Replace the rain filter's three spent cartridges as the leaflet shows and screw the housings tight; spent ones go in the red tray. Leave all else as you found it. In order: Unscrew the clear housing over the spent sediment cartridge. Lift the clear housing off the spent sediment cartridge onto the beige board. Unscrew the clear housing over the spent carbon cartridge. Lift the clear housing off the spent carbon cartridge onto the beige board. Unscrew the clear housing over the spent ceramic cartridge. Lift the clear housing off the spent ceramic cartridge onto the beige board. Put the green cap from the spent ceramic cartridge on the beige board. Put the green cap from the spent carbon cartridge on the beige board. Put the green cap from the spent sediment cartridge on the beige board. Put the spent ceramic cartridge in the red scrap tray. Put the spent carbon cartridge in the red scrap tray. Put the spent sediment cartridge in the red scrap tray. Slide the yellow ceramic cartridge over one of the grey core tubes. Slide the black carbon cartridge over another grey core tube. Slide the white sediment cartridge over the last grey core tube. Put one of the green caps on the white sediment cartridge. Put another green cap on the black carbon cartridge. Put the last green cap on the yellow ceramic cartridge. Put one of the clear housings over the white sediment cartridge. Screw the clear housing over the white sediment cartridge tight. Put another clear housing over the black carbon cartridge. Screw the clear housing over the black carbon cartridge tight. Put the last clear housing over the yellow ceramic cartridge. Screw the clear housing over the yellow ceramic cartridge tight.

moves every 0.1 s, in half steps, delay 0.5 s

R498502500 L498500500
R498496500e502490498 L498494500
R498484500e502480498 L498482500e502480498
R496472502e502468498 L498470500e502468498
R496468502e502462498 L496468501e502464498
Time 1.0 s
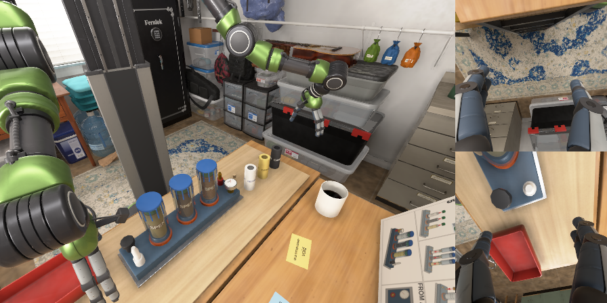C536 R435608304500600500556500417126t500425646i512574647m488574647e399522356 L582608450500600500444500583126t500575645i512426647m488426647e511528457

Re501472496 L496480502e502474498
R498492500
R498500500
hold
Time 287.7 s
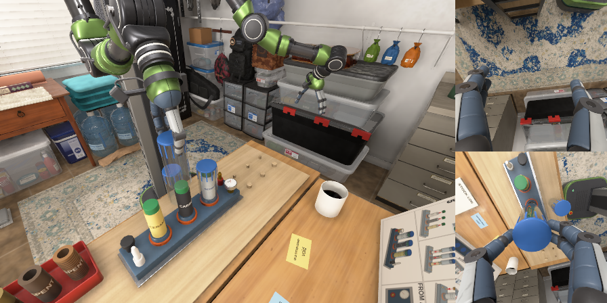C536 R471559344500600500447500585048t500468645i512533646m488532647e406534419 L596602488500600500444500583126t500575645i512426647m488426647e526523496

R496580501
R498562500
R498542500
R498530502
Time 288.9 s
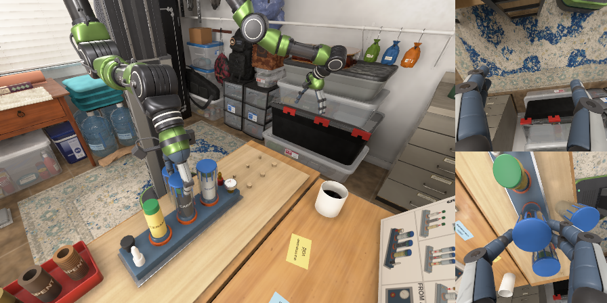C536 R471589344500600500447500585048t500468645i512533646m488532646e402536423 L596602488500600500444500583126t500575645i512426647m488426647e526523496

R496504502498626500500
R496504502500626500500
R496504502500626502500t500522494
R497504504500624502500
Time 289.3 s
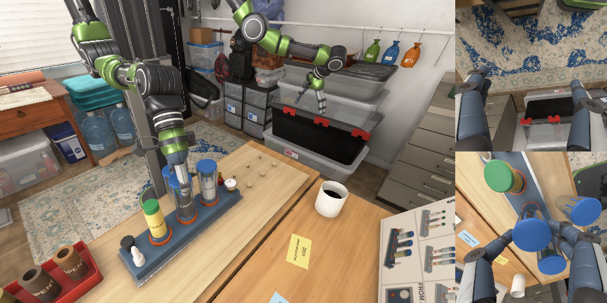C536 R471589344501600501468499595048t500468645i512533646m488532646e404535422 L596602488500600500444500583126t500575645i512426647m488426647e526522495

R497504506500624502500
R497504506502618502500t500517496i500487498m500488498
R497502506502580502500t500506499i500496499m500496499
R497502506t500499500i500501500m500501500
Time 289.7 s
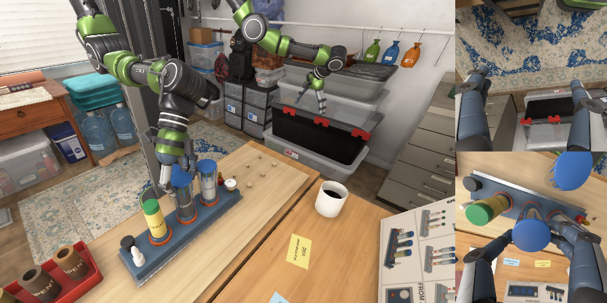C536 R471589344501600500543499590047t500467645i512532646m488531646e413530418 L596602488500600500444500583126t500575645i512426647m488426647e526523496

Rt500498500i500503500m500502500
Rt500498500i500504500m500504500
Rt500497500i500505500m500505500
Ri500503500
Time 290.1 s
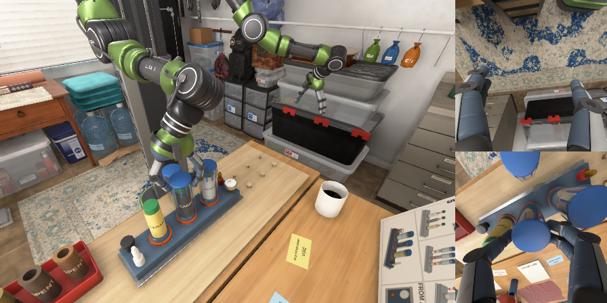C536 R471589344501600499596499528048t500466645i512532646m488531646e424518406 L596602488500600500444500583126t500575645i512426647m488426647e526523496

Rt500498500
R496500499500498500500t500497500i500503500m500504500
R494500499500490500500
R492498499500474500500t500500501i500501501m500501501
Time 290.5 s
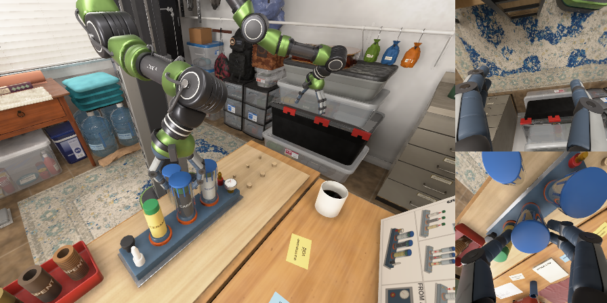C536 R471589345500600500598500519054t500463645i512535646m488534646e425518406 L596602488500600500444500583126t500575645i512426647m488426647e526523496

R494498501500442498500
R496500501500412498500t500501500
R496500501500394500500
R498500500498388500500
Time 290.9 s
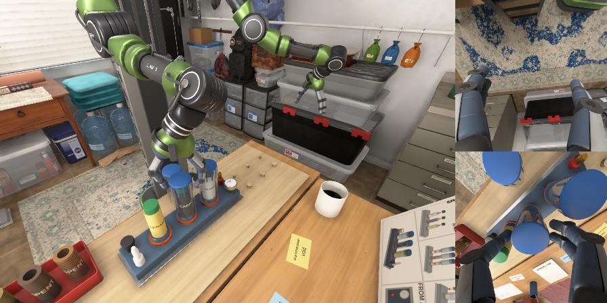C536 R471589345500600500598500520059t500461645i512537646m488537646e425517406 L596602488500600500444500583126t500575645i512426647m488426647e526523496

R498500500498386500500
R498502500498386500500
R498502498498386500500
R498502498498386498500
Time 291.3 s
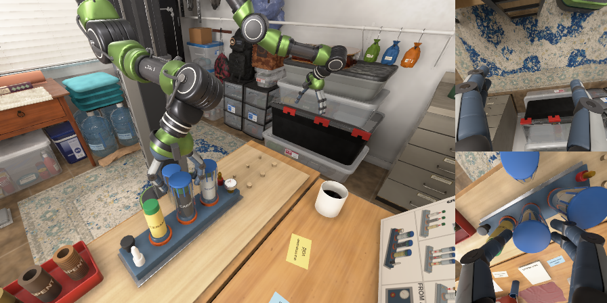C536 R470589344501600501587499549061t500460646i512539647m488538647e421523410 L596602488500600500444500583126t500575645i512426647m488426647e526523496

R498502500500386498500
R496500501498394498500t500504501i500496500m500495500
R498500498498426498500t500505501i500495500
R498500498498462498500t500505500i500495500m500495500
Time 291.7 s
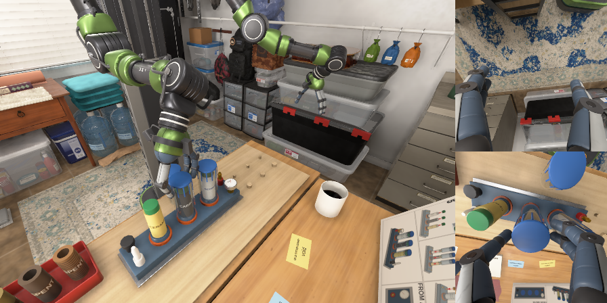C536 R471589344500600501533499594061t500460645i512538647m488538647e412531418 L596602488500600500444500583126t500575645i512426647m488426647e526523496

R498502500500486500500t500505500i500495500m500495500
R496502501500502500500t500507498i500495499m500494499
R496502501500540500500t500521494i500484497m500484496
R494502501502582500500t500532488i500475493m500475492
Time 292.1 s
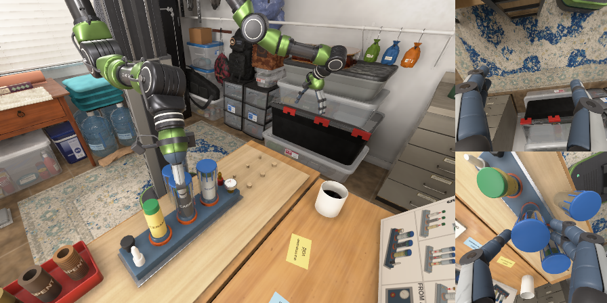C536 R471589344500600500458500591057t500462646i512537647m488536647e402536423 L596602488500600500444500583126t500575645i512426647m488426647e526523496

R494502501500612500500t500530489i500477494m500476493
R494500501500622500500t500526492i500480495m500479495
R494500503498624500500t500523493i500482495m500482495
R494500503500624502500t500521494i500484496m500483496
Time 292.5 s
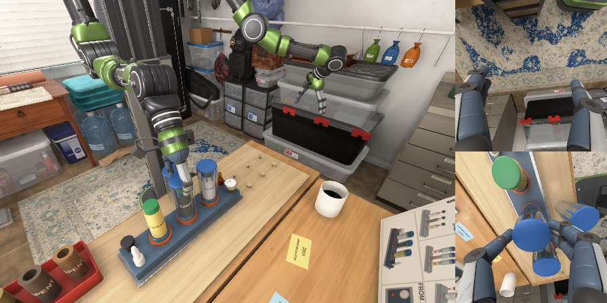C536 R471589344500600500451500587050t500466645i512533647m488533647e403536423 L596602488500600500444500583126t500575645i512426647m488426647e526522496

R494500503500626502500t500519495i500485497m500484497
R494500503500626502500i500486497m500485497
R495500505500624502500t500519495
R495500505500616502500t500514497i500489498m500489498
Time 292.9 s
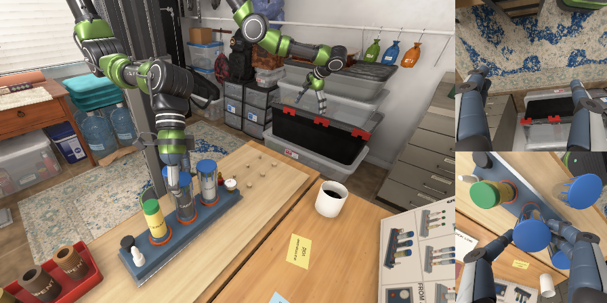C536 R471589344501600501506499600047t500468645i512532646m488532646e408534421 L596602488500600500444500583126t500575645i512426647m488426647e526523496

R495498505500578502500t500505499i500496499m500496499
Rt500499500i500501500m500501500
R494500503502506500500t500498500i500502500m500502500
R496502502502490500500t500497500i500503500m500503500
